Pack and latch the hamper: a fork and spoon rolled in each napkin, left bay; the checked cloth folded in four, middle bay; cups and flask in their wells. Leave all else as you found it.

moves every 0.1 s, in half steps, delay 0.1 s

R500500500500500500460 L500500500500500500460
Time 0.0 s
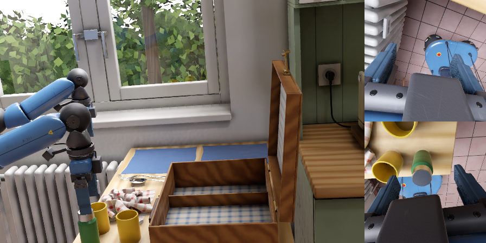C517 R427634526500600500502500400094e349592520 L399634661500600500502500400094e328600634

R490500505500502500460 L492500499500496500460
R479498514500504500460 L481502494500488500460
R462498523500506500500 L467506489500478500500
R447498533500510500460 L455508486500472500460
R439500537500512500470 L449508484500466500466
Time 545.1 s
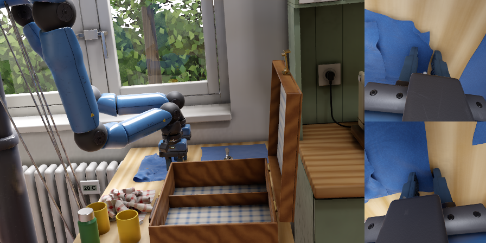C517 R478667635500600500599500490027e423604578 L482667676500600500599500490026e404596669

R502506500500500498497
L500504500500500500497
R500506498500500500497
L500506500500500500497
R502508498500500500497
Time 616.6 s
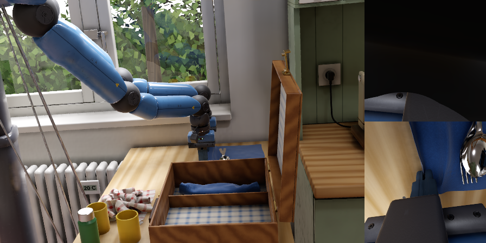C517 R504667652500600500599500490002e448582601 L508667694500600500599500489002e434584678

R496502498498500502500 L496504500
R488498499 L488500501
R476496500 L478500500
R468496499 L468498499
R464496497 L462498497
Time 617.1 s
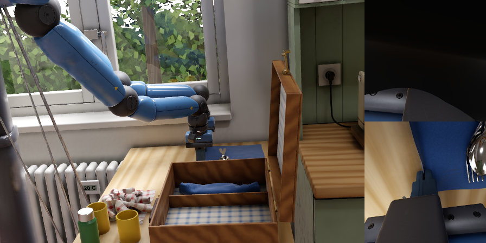C517 R501666652499600500599501490002e446585599 L506667694500600500599500489002e431587677

R463498495 L462498497
R463500495 L463500495
R465500495 L467500495
R467500493 L467500495
R465500493 L465500493
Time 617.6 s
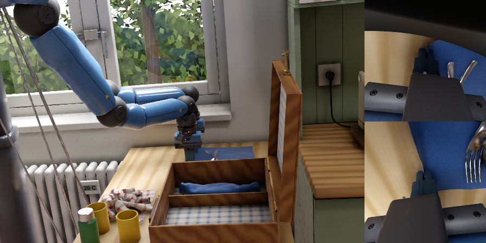C517 R491666650500600500599500490002e437591595 L496666693500600500599500489002e420594675

R463500491 L463500491
R465500491 L465500491
R465500489 L465500491
R467500489 L467500491
R467502489 L467500489
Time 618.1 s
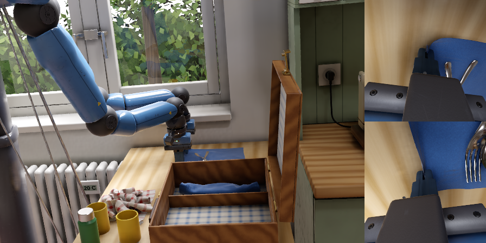C517 R481666648500600500599500490002e430596589 L486666691500600500599500489002e410598673

R465500489 L465500489
R465500489 L465500489
R465500489 L467500489
R465500491 L467500491
R467500491 L465500491
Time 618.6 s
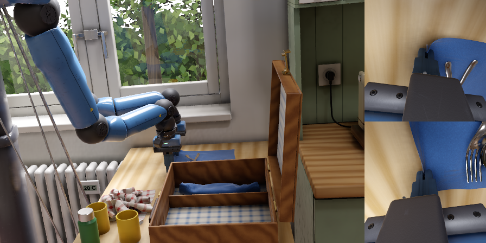C517 R472666645500600500599500490002e423600584 L477666688500600500599500489002e400602671

R465500491 L465500493
R465500493 L465500493
R465500493 L465500493
R465500495 L463500495
R463500495 L463500495
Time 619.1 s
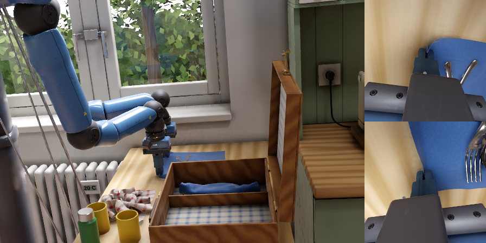C517 R463666643500600500599500490002e417602579 L467666686500600500599500489002e390604668

R463500495 L465500495
R466500497 L466500497
R466500497 L466500497
R464500497 L464500497
R466500497 L466500497
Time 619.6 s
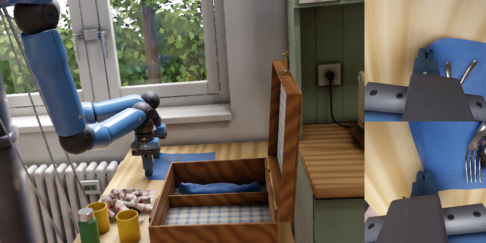C517 R453666642500600500599500490002e412603574 L457666685500600500599500489002e381604666

R474500498 L474498498
R482500500 L482500500
hold
hold
hold
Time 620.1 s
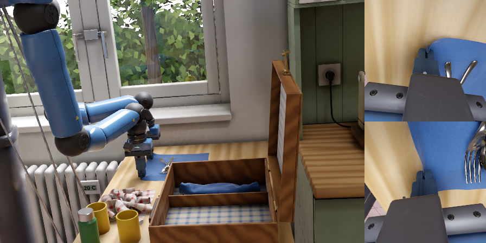C517 R448666642500600500599500490002e410604572 L452666685500600500599500489002e375604665

hold
R500498498 L500498498500500500518
hold
hold
hold
hold
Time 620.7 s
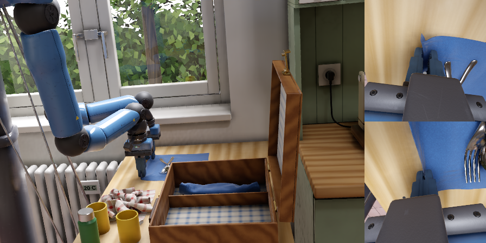C517 R448666642500600500599500490002e410604572 L452666684499600500599501489020e375604665

hold
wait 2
L500498500
L500490500
L500478500500498498500
L508468495500492498500
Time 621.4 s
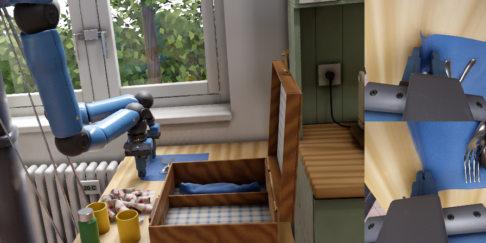C517 R448666642499600500599500490002e410604572 L452664684500600500599500489020e375604665

L517466487500484500500
L530474479500474500500
R500500500 L536488475500468500500
L536500475500466500500
L532506477500466500500
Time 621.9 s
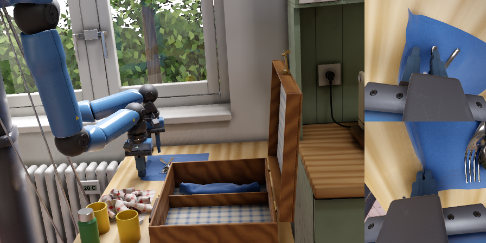C517 R448666642500600500599500490002e410604572 L459658680500600500599500511020e379604666

L525510484500474500500
L515510491498484500500
L508506495498492500500
hold
hold
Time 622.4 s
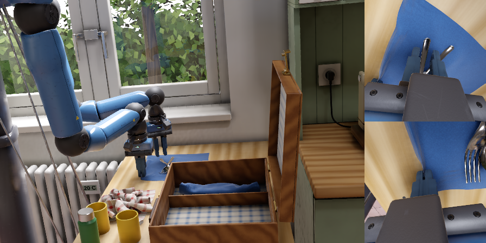C517 R448666642499600500599500490002e410604572 L464661676500600500596500529020e385604666

hold
L500504500
L500512500
L500518500
L500522500502500498500
L500518500
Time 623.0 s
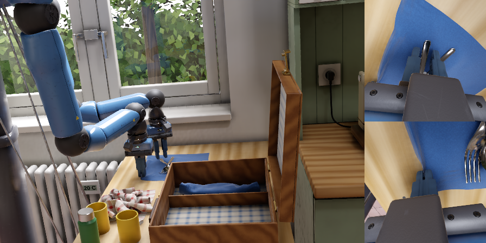C517 R448666642499600500599500490002e410604572 L464664676500600500596500528020e385604666

L500512500
hold
hold
hold
L500500500500500500480
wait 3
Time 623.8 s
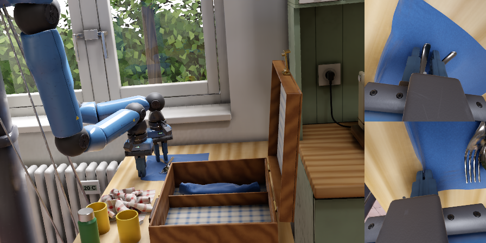C517 R448666642499600500599500490002e410604572 L464666677501600500596499528020e384604666

hold
hold
hold
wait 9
L500496500
L500492500
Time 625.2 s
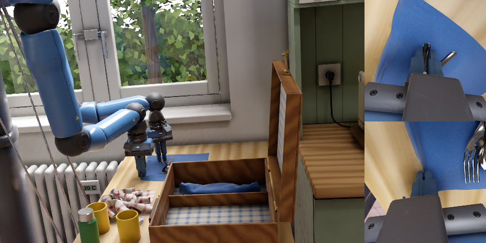C517 R448666642499600500599500490002e410604572 L464666677501600500596499528010e384604666

L500488500
L498486500
L498484500
L500486500
hold
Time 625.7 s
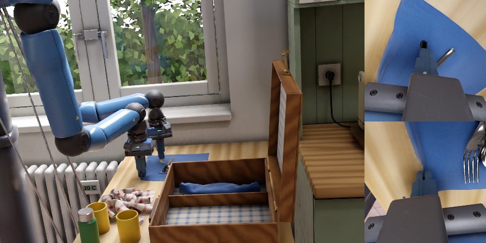C517 R448666642499600500599501490002e410604572 L464663677501600500596499528000e384604666

hold
R500500500506500498500 L502494498500504500532
R500498500512500495500 L503488494500508500500
R500498500519500490500 L509482483500514500500
R500496500525500488500 L512478475500520502500
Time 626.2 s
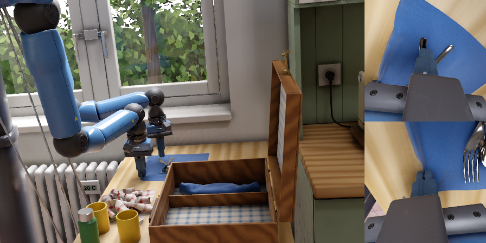C517 R448666642501600504599499490002e409604569 L464661676501600500597499526000e385604666

R500498498523500488500 L513484467500522502500
R500498498519498490500 L515490461500524500500
R500498500514498495500 L515496459498524500500
R500498502510500497500 L513498459498522500500
R500500502506500498500 L509504459500520500500
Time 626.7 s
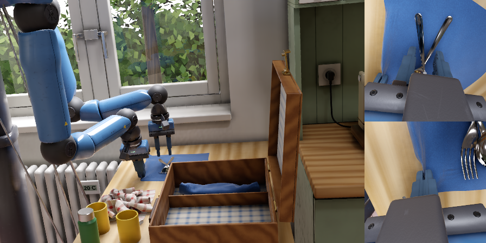C517 R448665641510597522599492490002e403604559 L468657667500600500600500505032e388604666

R500500500 L507512461500518500500
L504526472500512500500
L501534484
L500530494
L500520500
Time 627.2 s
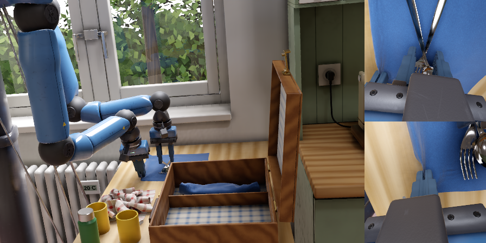C517 R448665642511596525599491490002e402604558 L470662658500600501600500491032e390604665

L500510502
hold
L498500500
hold
L500500500500500500497
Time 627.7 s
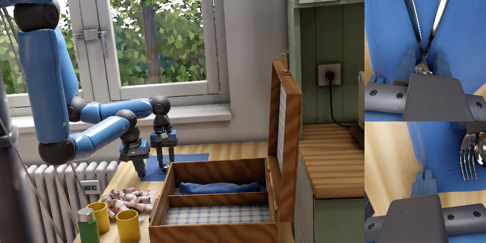C517 R448665642511596525599491490002e402604558 L470665658500600500600500492032e390604665

hold
hold
hold
L500498500500500500497
hold
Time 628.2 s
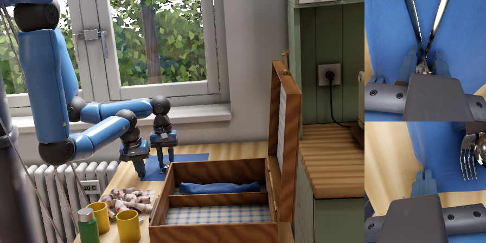C517 R448665642511596525599491490002e402604558 L470665658500600500600500492026e390604665

L500500498500500500497
hold
L500500500500500500497
hold
L500498500500500500497
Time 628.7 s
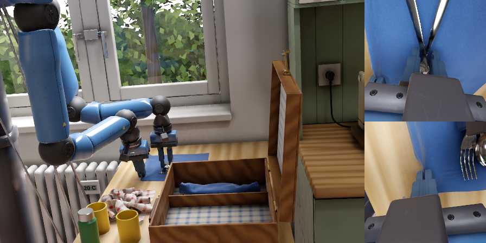C517 R448665642511596525599491490002e402604558 L470665658500600500600500492020e390604665

hold
L498500500500500500497
hold
L500500500500500500497
L500500500
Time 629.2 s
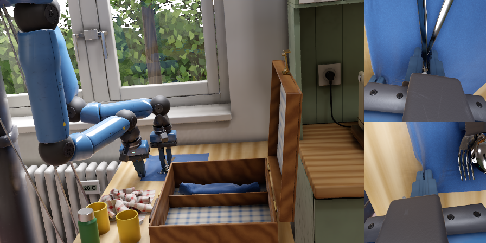C517 R448665642511596525599491490002e402604558 L469665658500600500600500492012e390604665

L500500500500500500497
hold
L500500500500500500497
hold
hold
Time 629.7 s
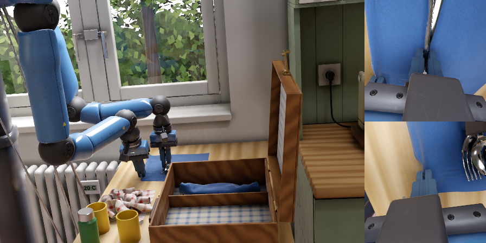C517 R448665642511596525599491490002e402604558 L469665658500600500600500492009e390604665

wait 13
L500500500500500500508
hold
hold
hold
hold
hold
hold
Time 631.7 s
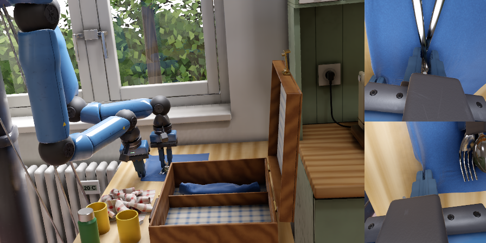C517 R448665642511596525599491490002e402604558 L469665658500600500600500492017e390604665

hold
hold
hold
hold
L500486500
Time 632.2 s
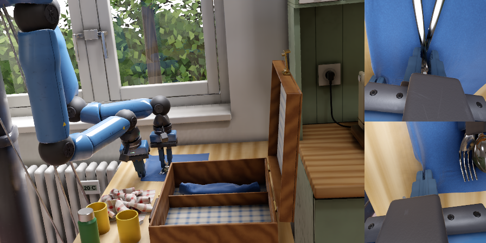C517 R448665642511596525599491490002e402604558 L469665658500600500600500492017e390604665

L500470504
R500500500498500500500 L497462516500502498500
R500500500496500500500 L495464533
R498500500494502500500 L490476549500502500500
R498500500492502503500 L485488559500502500500
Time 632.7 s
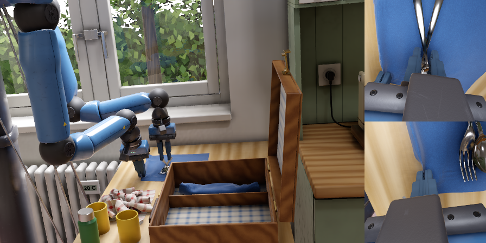C517 R448665642511597524599492490002e402604558 L469658662501600500600499491017e389604665

R500500500490500505500 L477496562500502500500
R502500500488500505500 L471500559
R500500500486500505500 L464504553
R498502500485502507500 L456508548
R500500500483502507500 L449512540
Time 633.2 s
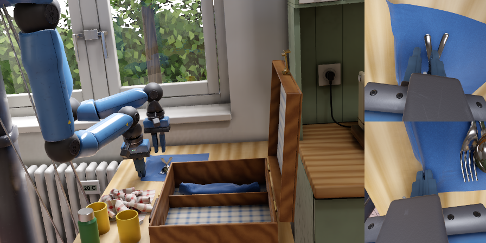C517 R448665642507599514599494490002e405604563 L462657678501600500599499489017e383604666

R500500500483500509500 L448516530
R500502500487500507500 L459518517
R500502500490500505500 L475516508
L490510501
hold
